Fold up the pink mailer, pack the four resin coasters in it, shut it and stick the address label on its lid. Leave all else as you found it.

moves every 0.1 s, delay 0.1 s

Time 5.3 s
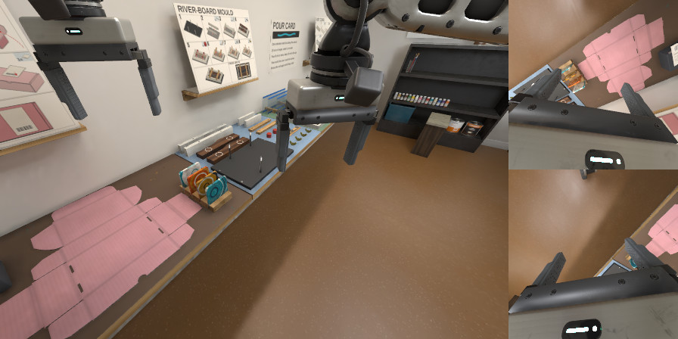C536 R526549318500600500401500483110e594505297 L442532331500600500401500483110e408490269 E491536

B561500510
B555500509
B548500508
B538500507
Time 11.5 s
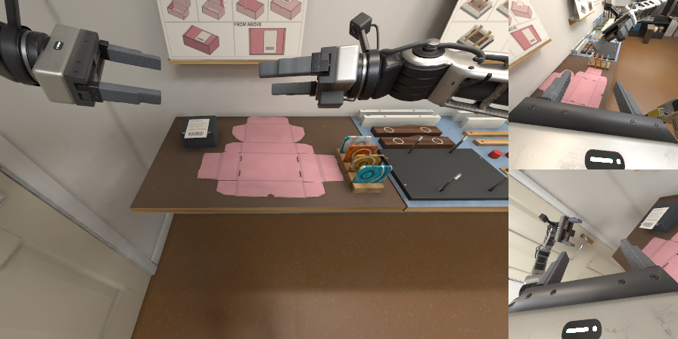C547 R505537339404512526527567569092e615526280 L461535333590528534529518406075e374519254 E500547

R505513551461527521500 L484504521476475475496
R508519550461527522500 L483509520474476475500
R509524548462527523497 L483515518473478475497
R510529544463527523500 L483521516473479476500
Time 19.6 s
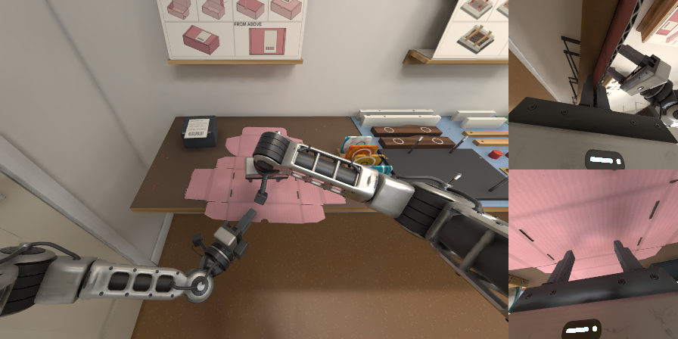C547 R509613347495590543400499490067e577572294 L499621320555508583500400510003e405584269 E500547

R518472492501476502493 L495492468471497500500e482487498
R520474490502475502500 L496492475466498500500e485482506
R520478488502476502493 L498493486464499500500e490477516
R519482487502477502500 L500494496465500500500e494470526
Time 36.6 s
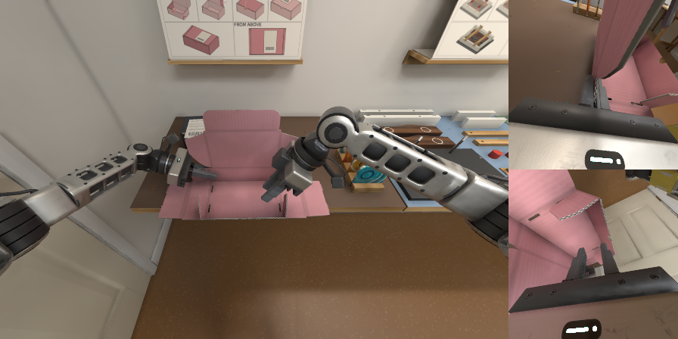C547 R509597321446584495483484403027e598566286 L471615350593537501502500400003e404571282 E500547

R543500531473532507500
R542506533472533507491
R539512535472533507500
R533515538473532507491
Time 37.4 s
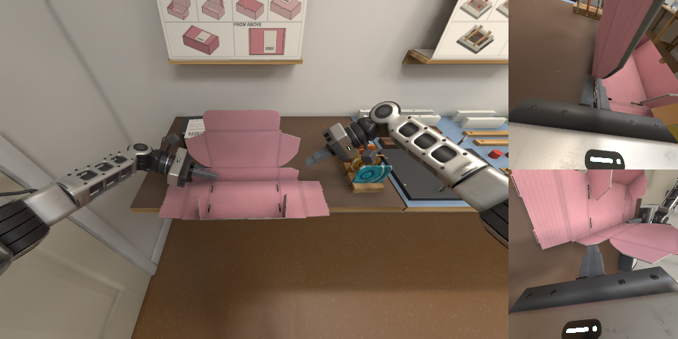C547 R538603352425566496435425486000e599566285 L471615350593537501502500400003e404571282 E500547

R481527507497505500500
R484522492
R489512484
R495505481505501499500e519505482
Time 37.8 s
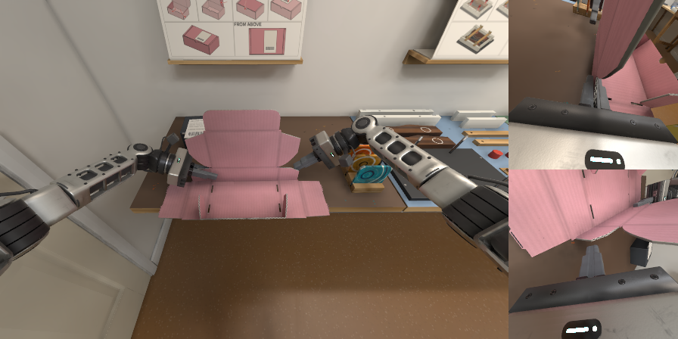C547 R531613356423564498436423499000e591570288 L471615350593537501502499400003e404571282 E500547

R498502481512502497500
R497501479517503495500
R492500478520503494500
R485500479520503494500
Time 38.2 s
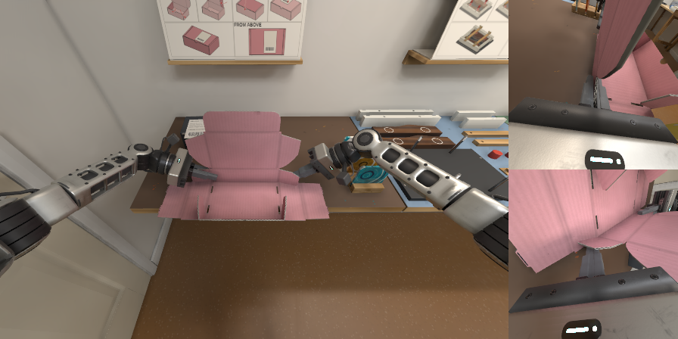C547 R530615348426567510432427489000e601572278 L471615349593537500501499400003e404571283 E500547

R479500482520503495500
R476500487519502494500
R476500492516500492500
R476499498514499490500
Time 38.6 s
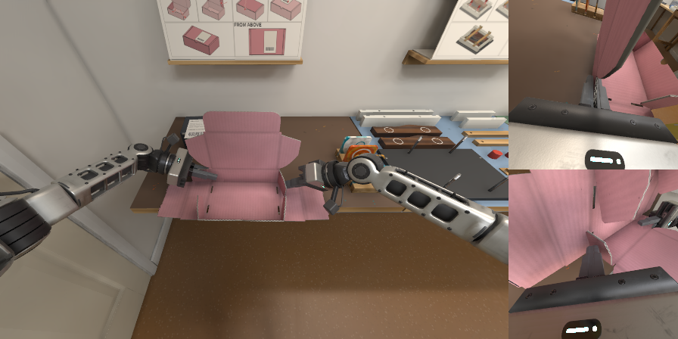C547 R522615341433567534425439472000e607573269 L471615349593537500501500400003e404571283 E500547

R477499504512499489500
R480500509511500490500
R483499513510500491500
R487500512508500492500
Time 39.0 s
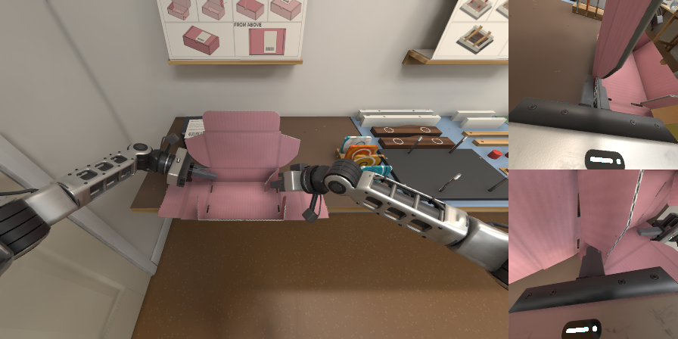C547 R513615342443568546418457462000e601578272 L470615350593537501501500400003e404571283 E500547

R492500510507500493500
R496500507505500495500
hold
hold
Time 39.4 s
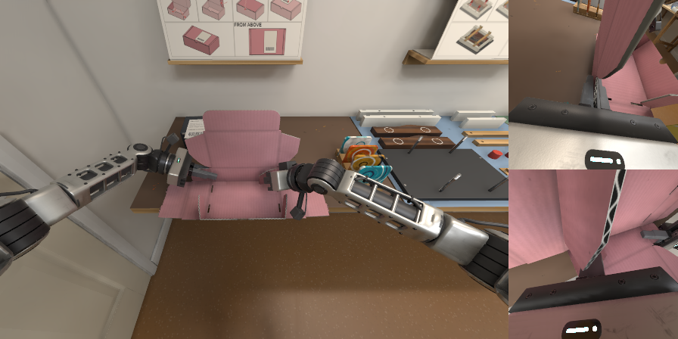C547 R509615346450568553414470458000e595580276 L470615350593537502502500400003e404571282 E500547

hold
R502489494
R505476489
R510466488
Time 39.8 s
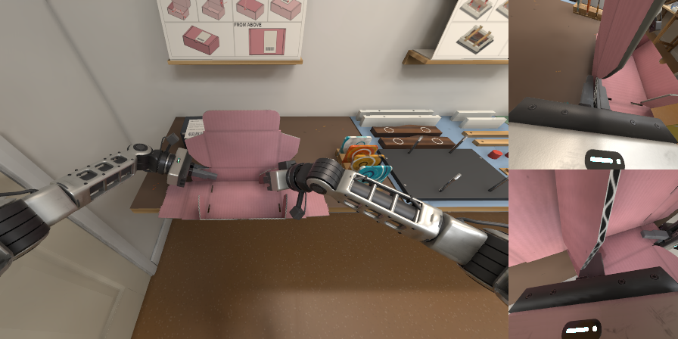C547 R509613345450569553414470458000e596580275 L471615350593537501502500400003e404571282 E500547

R514465489501502498537e517484501
R518476493504512492500
R519491497508523485529
R514506500511529482500
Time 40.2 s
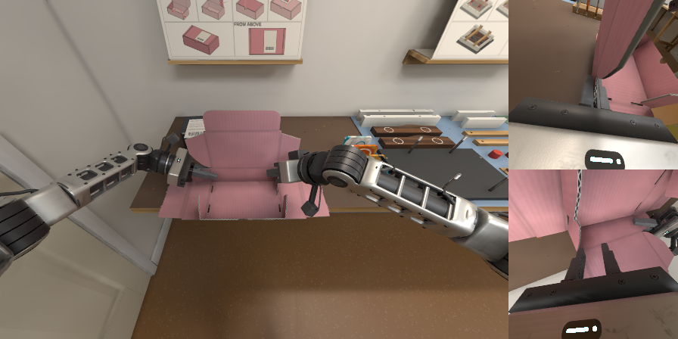C547 R515600341457569558410475463037e601575276 L471615350593537501501500400003e404571282 E500547

R509516500512529483500
R504524499508519489500
R501527499503507496492
R501528500
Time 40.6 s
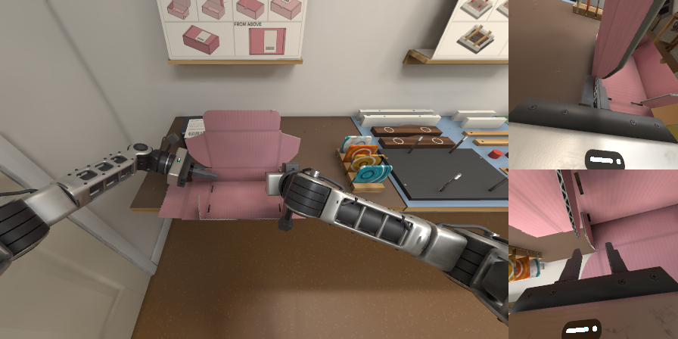C547 R519605340497564576400499497044e588584277 L471615350593537501502500400003e404571282 E500547

R500524501500500500493e501503495
R499517505
R500511510500500500492
R500513512
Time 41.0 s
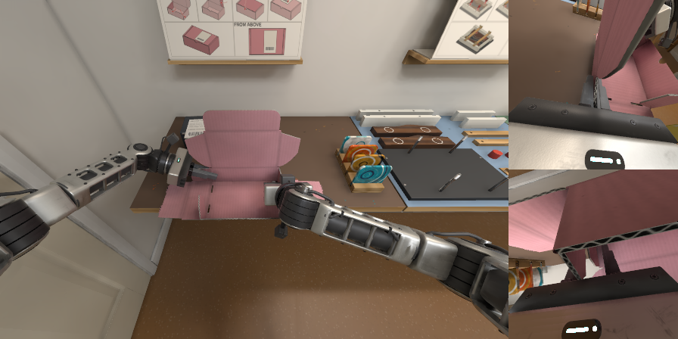C547 R519614342498564577400500498030e588586275 L471614350593537501502500400003e404571283 E500547

R500515512500500499494
R499515507
R499513501500499500484
R500508499
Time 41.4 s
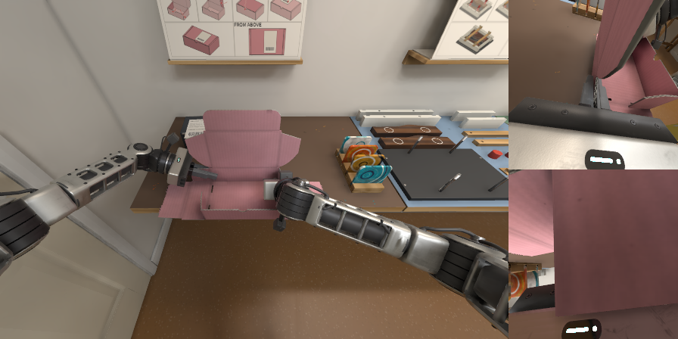C547 R519618347499565576400500498016e586586277 L471614349593537500501500400003e404571283 E500547

R501506499
hold
hold
L499500502501499500523
hold
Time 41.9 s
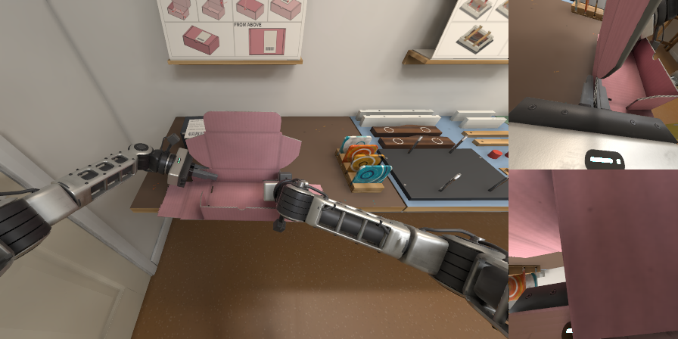C547 R519618347498565576400500497002e586586276 L471615349593537500500499400003e404571283 E500547

hold
L501500500500499500500
L496498500
L488496500
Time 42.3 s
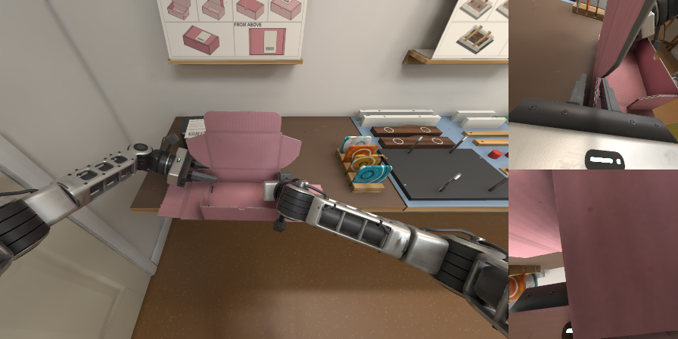C547 R519618347498565576400500497002e586586276 L471615350593538501501500400026e404571282 E500547

L479492500
L472490500
L468488499504503500500e488488498
L467488500510507502500
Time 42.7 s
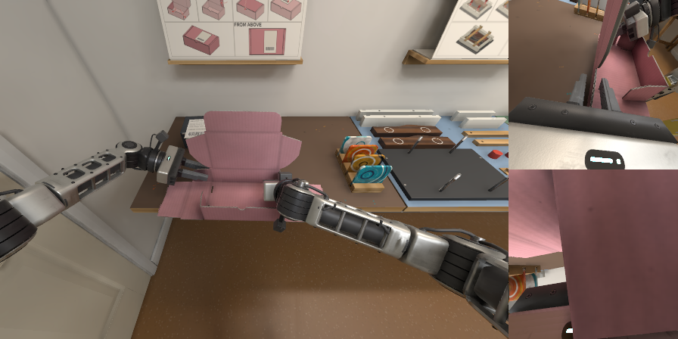C547 R519618347498565576400500497002e586586276 L463612349593538502502500400026e400569281 E500547

L468487501520513504493
L469488502531519506500
L476493510539524507492
L489500521544528508500
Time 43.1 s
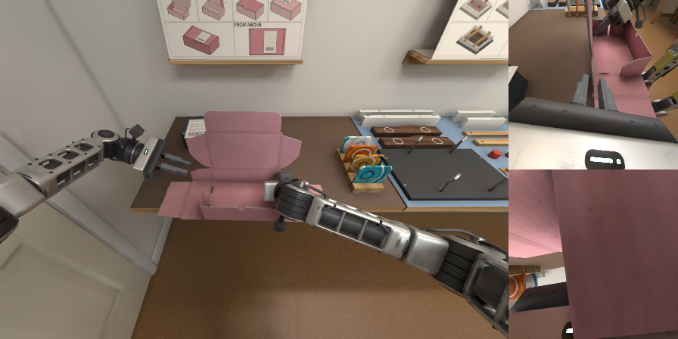C547 R519619347498565576400500497002e586586276 L449606349590543497483528405019e397564282 E500547

L506509521546529508495
L517516512545528508500
L519519502542526508495e497504496
L518517495538524507500
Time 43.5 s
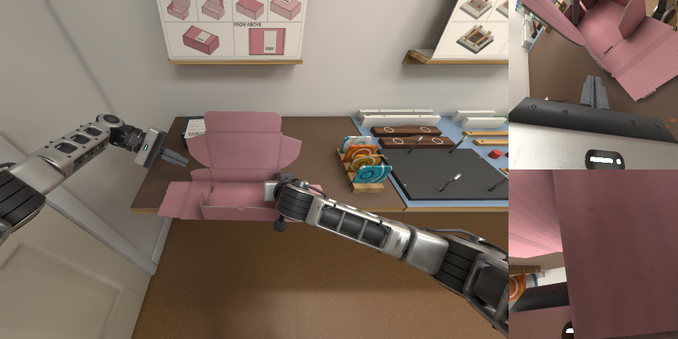C547 R519619347498565576400500497002e586586276 L449609356582557494447572455002e405562289 E500547

L513512490528517505500
L509507485513508502500
L504504482508501502500
L502502481512498503500
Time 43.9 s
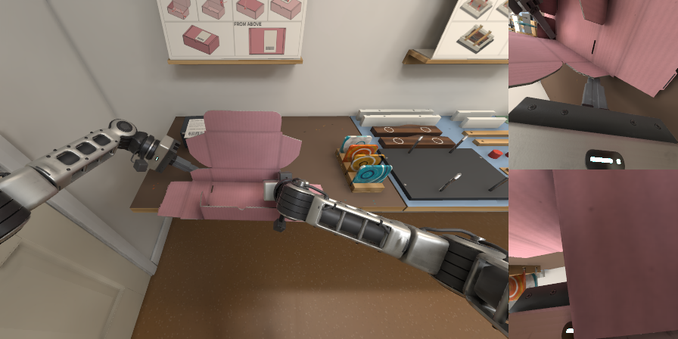C547 R519618347498565576400500497002e586586276 L455614352577564499436577501000e400564283 E500547

L503501479517497504500
L508501478519497505500
L515501479520497506500
L521501482520497506500
